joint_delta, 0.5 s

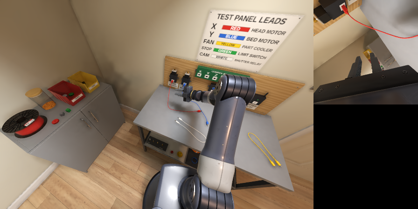R joints 2 55 77 90 61 -22, 657 174 981, 39 86 -32, -38 -17 -91, 26. Torso joints 514. Base. Camera 17 173 1537, 64 16 -75, 25 -97 0

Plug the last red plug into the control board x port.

R470461479117497866500 B500500500
